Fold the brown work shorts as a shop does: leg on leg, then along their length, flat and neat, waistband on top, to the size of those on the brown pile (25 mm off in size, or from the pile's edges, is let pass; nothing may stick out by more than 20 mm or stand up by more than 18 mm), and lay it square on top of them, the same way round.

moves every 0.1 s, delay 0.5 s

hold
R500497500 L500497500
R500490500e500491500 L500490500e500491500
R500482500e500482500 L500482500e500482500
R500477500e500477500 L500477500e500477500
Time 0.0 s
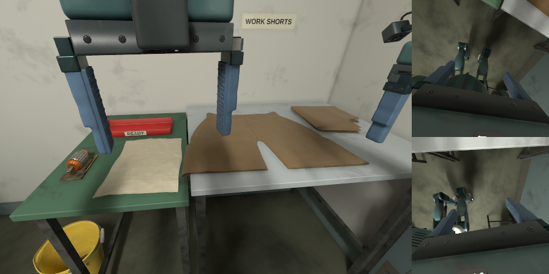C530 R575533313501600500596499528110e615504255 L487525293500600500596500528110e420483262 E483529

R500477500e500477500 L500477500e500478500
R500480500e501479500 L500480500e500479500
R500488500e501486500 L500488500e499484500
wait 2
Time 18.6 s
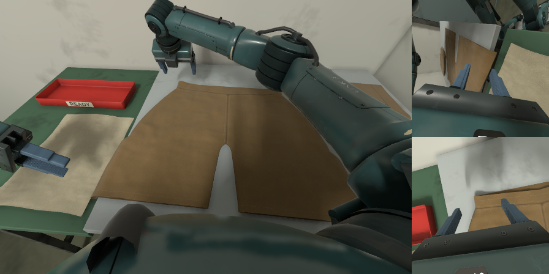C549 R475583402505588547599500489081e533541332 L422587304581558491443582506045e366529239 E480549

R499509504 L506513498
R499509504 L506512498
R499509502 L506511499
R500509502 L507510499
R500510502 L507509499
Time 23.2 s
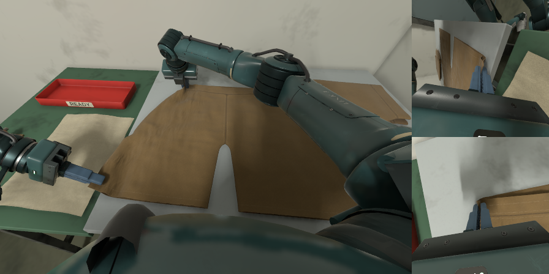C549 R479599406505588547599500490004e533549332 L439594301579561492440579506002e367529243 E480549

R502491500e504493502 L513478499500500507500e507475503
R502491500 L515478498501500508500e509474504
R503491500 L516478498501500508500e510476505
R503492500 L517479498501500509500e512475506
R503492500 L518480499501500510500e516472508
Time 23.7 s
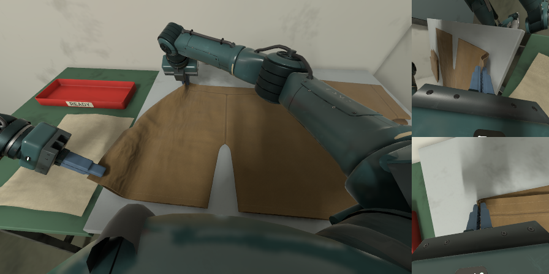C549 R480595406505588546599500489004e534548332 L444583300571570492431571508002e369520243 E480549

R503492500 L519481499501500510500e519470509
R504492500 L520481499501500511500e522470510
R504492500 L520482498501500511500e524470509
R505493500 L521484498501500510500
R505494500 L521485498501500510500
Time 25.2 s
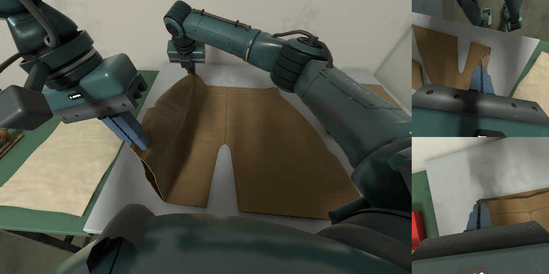C549 R486584405505588546599500490004e541542333 L472558297529596497405529510002e401481254 E480549

hold
hold
hold
B499498500
B497494500
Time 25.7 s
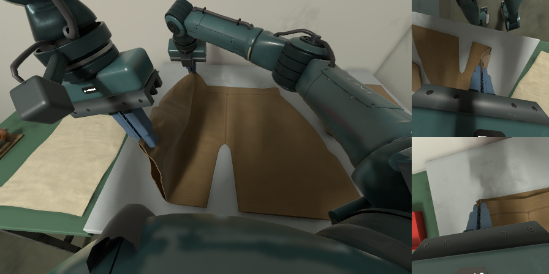C549 R486583405505588546599500490004e542542334 L475557297526597497404526510002e404479254 E480549

B494488500
B491483500
B489478500
B488474500
B486470500
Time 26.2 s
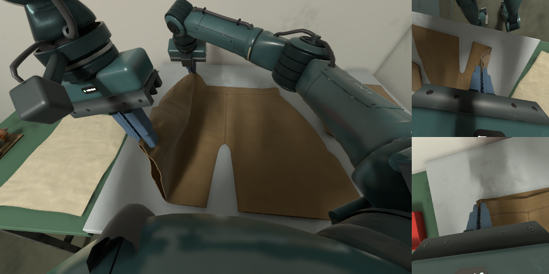C549 R486583405505588546599500490004e542542333 L475557297526596497404526510002e405479254 E480549

R501500500 B485468499
B483466499
B482464500
B482462500
B482462500
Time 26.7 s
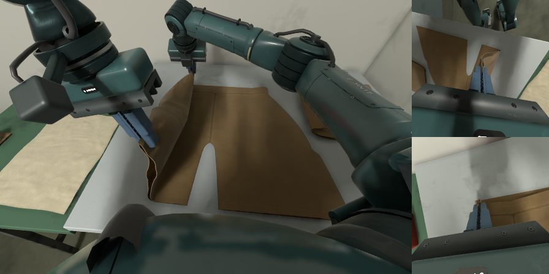C549 R486583405505588546599500490004e542542333 L475557297526596497404526510002e404479254 E480549

L500500500 B482463499
B483464500
B484466500
B485469500
B486472499
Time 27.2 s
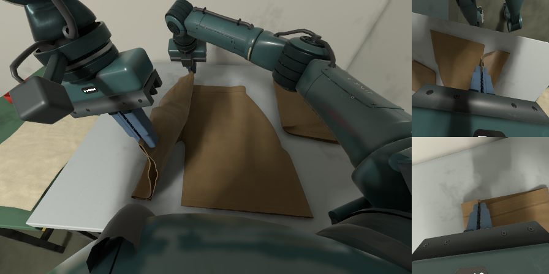C549 R486583405505588546599500490004e542542333 L475557297526597497404526510002e404479254 E480549

B488476500
B491481500
B493485500
B495490500
B497495500
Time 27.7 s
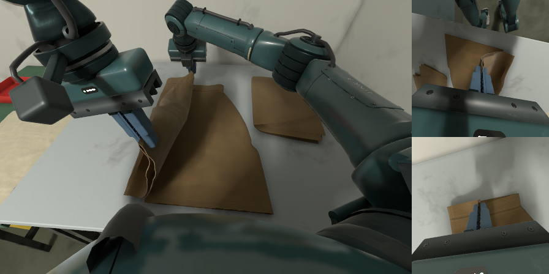C549 R486583405505588546599500490004e542542334 L475557297526597497404526510002e404479254 E480549

hold
hold
hold
hold
hold
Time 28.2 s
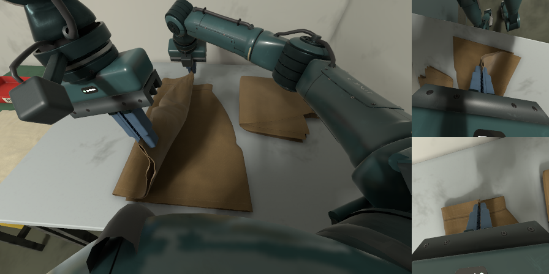C549 R486583405505588546599500490004e542542334 L474557297526597497404526510002e404479254 E480549

hold
hold
hold
hold
hold
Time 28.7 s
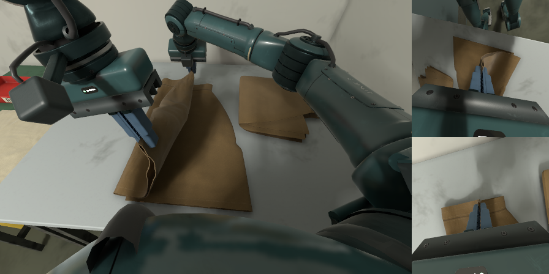C549 R486583405505588546599500490004e542542334 L475557297526597497404526510002e404479254 E480549

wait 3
R499500500
R496500500500499500500 L498500499500499500500 B500500497
R491500499 L496500499 B500500494
R487500499500498500500 L495500498500498500500 B500500490
R483499498500497500500 L494500497500497500500 B500500487
R480499498500497500500 L492500497500497500500 B500500484
R477499497500496500500 L491500497500497501500 B500500482
R475500496501496500500 L490500496500496501500 B500500480
R474500496501496501500 L489500495500495500500 B500500478
